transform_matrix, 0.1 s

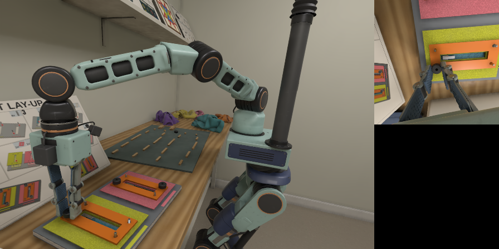R 406 569 52, 0 0 -100, -99 -13 0, 23. Base. Camera 47 845 359, 29 -93 -24, -95 -31 6
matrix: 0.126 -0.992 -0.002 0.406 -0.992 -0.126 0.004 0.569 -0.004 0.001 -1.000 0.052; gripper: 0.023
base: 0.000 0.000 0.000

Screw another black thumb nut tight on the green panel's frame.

matrix: -0.144 -0.990 -0.001 0.407 -0.990 0.144 0.004 0.569 -0.004 0.001 -1.000 0.050; gripper: 0.036
